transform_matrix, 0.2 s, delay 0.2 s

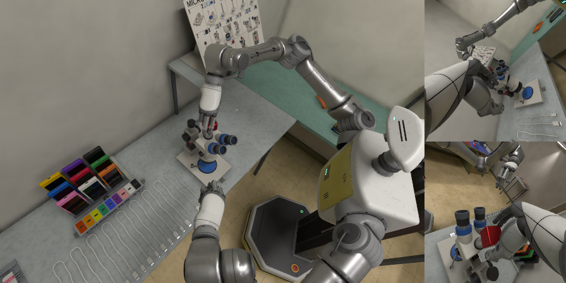R 640 5 365, 5 0 -100, -14 99 -1, 71, tips 11 7 134, 25 95 136, 6 94 136, -11 44 71. L 548 279 339, 37 -40 -84, 6 91 -41, 48, tips 13 -19 134, 25 -83 135, 7 -83 135, -11 -44 71. Base. Camera 501 491 995, 13 -54 -83, -94 -34 7
right matrix: -0.989 -0.142 0.048 0.640 -0.143 0.990 -0.003 0.005 -0.047 -0.009 -0.999 0.365; gripper: 0.071; thumb: 0.011 0.007 0.134; index: 0.025 0.095 0.136; middle: 0.006 0.094 0.136; ring: -0.011 0.044 0.071
left matrix: -0.926 0.055 0.374 0.548 -0.108 0.909 -0.402 0.279 -0.362 -0.412 -0.836 0.339; gripper: 0.048; thumb: 0.013 -0.019 0.134; index: 0.025 -0.083 0.135; middle: 0.007 -0.083 0.135; ring: -0.011 -0.044 0.071
base: 0.000 0.000 0.000

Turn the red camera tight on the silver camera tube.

right matrix: -0.729 -0.684 0.021 0.639 -0.684 0.729 -0.001 0.006 -0.014 -0.015 -1.000 0.364; gripper: 0.055; thumb: 0.013 0.017 0.134; index: 0.025 0.086 0.136; middle: 0.006 0.084 0.136; ring: -0.011 0.043 0.070
left matrix: -0.926 0.056 0.373 0.548 -0.108 0.909 -0.404 0.279 -0.362 -0.414 -0.835 0.339; gripper: 0.047; thumb: 0.013 -0.018 0.134; middle: 0.007 -0.082 0.135
